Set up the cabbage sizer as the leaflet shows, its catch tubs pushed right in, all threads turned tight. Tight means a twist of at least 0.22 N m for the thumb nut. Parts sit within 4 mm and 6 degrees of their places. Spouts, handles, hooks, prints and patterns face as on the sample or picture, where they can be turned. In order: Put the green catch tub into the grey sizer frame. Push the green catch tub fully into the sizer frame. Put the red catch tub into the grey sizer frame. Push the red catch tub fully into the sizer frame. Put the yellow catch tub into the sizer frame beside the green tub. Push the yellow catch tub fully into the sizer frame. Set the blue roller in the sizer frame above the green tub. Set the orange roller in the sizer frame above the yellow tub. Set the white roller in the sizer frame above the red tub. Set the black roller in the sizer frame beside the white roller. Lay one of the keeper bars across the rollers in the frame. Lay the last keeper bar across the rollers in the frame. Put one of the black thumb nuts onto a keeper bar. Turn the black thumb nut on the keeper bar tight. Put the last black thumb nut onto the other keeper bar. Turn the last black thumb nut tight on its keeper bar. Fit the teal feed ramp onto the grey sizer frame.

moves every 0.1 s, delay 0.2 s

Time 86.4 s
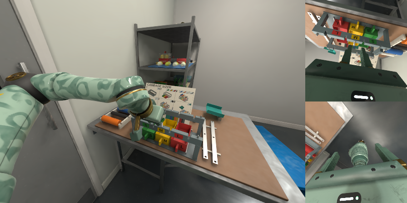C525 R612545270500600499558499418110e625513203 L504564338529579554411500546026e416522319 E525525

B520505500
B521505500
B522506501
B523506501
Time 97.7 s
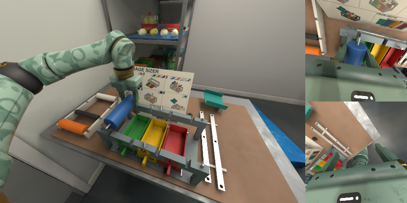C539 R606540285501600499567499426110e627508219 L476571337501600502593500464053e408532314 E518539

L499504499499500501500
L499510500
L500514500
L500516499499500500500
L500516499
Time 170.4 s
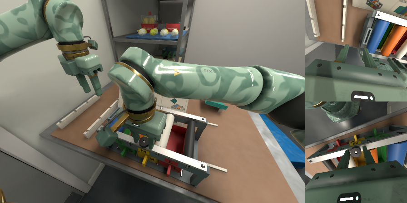C539 R494575291502600500401501511039e565526283 L447552328501600501594500465044e387522296 E518539

R501500500500445501500
R500499499500446501500
R500499499500446500500e500493498
R500499499500445500500
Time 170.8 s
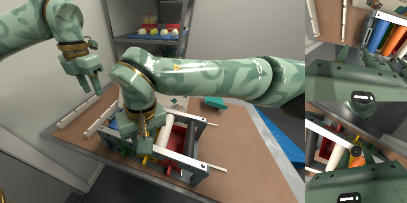C539 R494575291501600500418501443039e566521282 L447552328501600501594500465044e387522296 E518539

R500500499499445500500
R500500500500445500500
R500499500500445500500
R500499500500445500500
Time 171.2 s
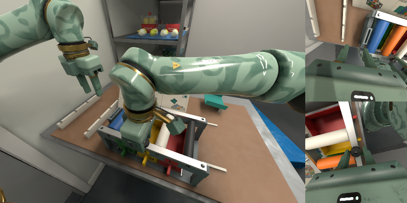C539 R494575291501600500486500401039e566517281 L447552328501600501594500465044e387522296 E518539

R500500500499445500500
R500499500499446500500e500497499
R500499499500445500500
R500500499500445500500
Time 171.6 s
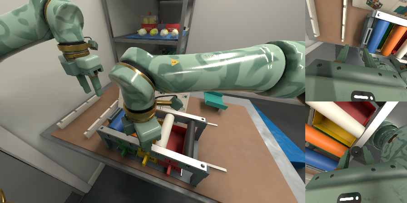C539 R494575291501600500562499422039e565514280 L447552328501600501594500465044e387522296 E518539

R500499500500445500500
R500499500499445500500
R500500500499446500500
R500500499500453500489
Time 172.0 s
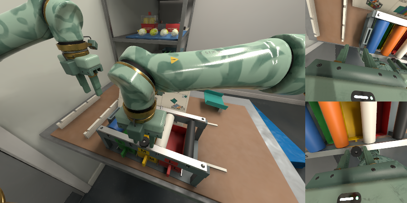C539 R494574291501600500600499492039e565512279 L447551328501600501594500465044e387522296 E518539

R500499499500491500500
R500499499500532500496
R500499499500551500500e501507503
R500499499500555500500
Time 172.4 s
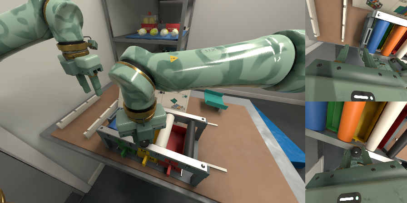C539 R494575291501600500600499498030e565511279 L447552328501600501594500465044e387522296 E518539

R500499499501556500500
R500499499501555500500
R499499499500555500500
R499499499500555500500
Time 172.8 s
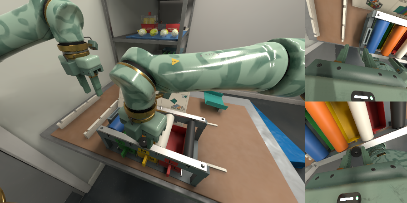C539 R494575291501600500574499432030e565514280 L447552328501600501594500465044e387522296 E518539

R499499499501555500500e501509503
R499500499501555500500
R499500499500555500500
R499500499500555500500
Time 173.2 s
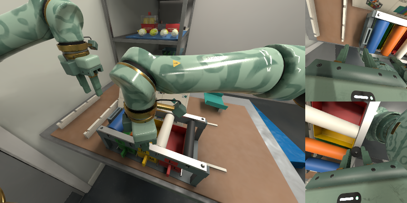C539 R494575291501600500501500400030e566517281 L447552328501600501594500465044e386522296 E518539

R499500499501555499500
R499500500500555499500
R499500500501555500500e499511503
R499500500501555500500
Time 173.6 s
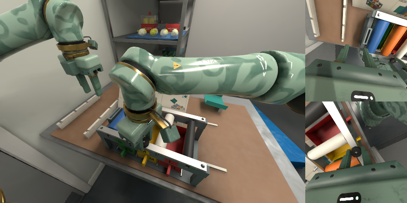C539 R494575291501600499427500431030e566520282 L447552328501600501594500465044e387522296 E518539

R499500500501555500500
R499500500501555500500
R499500500501555499500
R499500501501555499500e497513503
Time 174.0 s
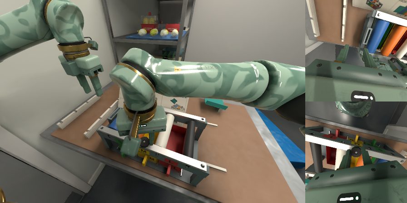C539 R494575291501600500401501517030e566525283 L447552329501600501594500465044e387522296 E518539

R500500501501555499500
R500500501500556499500
R500500501500555499500
R500500500500555499500
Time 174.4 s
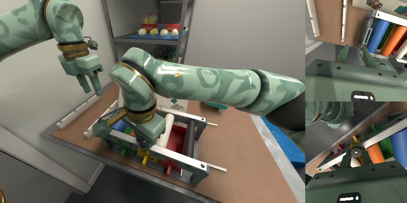C539 R494575291501600500437500578030e565530284 L447552328501600501594500465044e387522296 E518539

R500500500500556499500
R501500500500555499500e495516502
R501500500500555500500
R501500500500551500500
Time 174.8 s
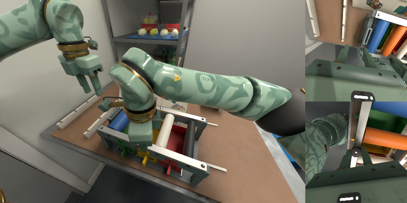C539 R494575291501600500514500599030e564536285 L447552328501600501594500465044e387522296 E518539

R500500500500532500500
R500500500500512500500
hold
hold
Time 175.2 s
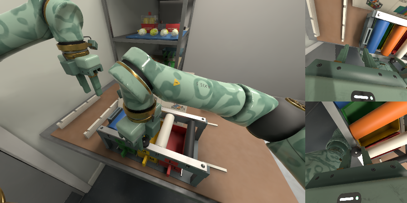C539 R493575291501600500560500580030e563540285 L447552328501600501594500465044e387522296 E518539

R500500499500477500510
R500500499500454500500
R500500499500445500500
R500499500500444500500
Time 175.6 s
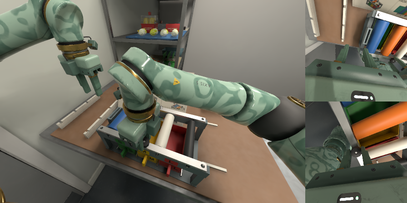C539 R493575291501600500531500595040e563537285 L447552328501600501594500465044e387522296 E518539

R500499499500445500500
R500499499499445500500e503488498
R500500499499445500500
R500500500500445500500
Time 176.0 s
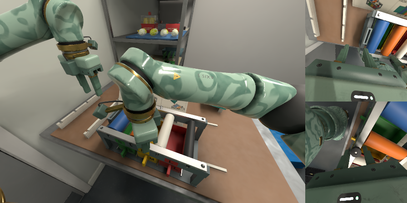C539 R494575291501600500442501581040e565531284 L447552328501600501594500465044e387522296 E518539

R500499499500445501500
R500499499500445501500
R500499500500445500500e501491498
R500499500500445500500
